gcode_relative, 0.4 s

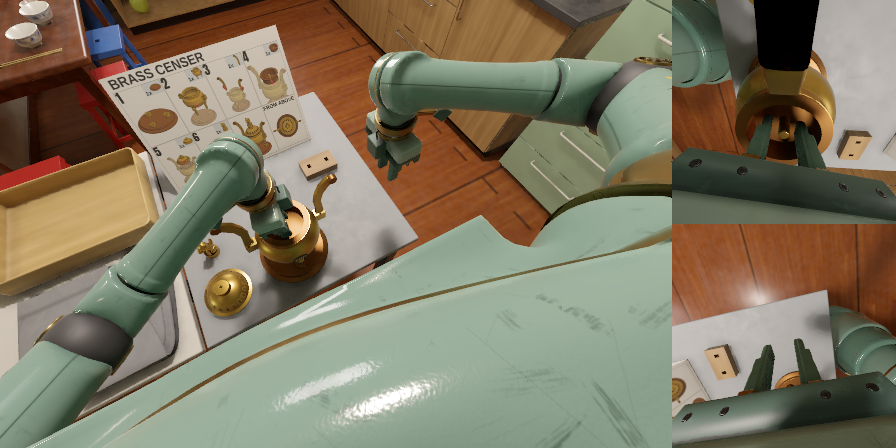R 365 -290 188, 0 -9 -100, -100 -2 0, 28. L 364 -43 148, -3 -18 -98, 99 -17 0, 30. Base. Camera 95 -28 655, 39 -20 -90, -45 -89 0

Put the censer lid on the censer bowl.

T2 G91 G1 X0.5 Y2.1 Z11.8 A0.0 B0.0 C0.0 S30.2
